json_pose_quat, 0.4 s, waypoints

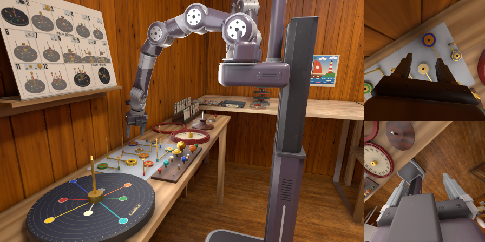R 177 -447 297, 0 0 -100, -47 -88 0, 94. L 557 98 87, 30 -26 -92, -66 -75 -1, 61. Base. Camera -37 1040 426, 33 -91 -24, -94 -34 0
{"right": {"position": [0.177, -0.447, 0.297], "rotation": [0.000, -0.970, 0.244, 0.001], "gripper": 0.094}, "left": {"position": [0.557, 0.098, 0.087], "rotation": [0.069, 0.916, -0.345, 0.192], "gripper": 0.061}, "base": [0.000, 0.000, 0.000]}

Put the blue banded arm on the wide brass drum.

{"right": {"rotation": [0.001, -0.970, 0.244, 0.001]}, "left": {"position": [0.600, 0.049, 0.058], "rotation": [0.075, 0.907, -0.364, 0.195]}}
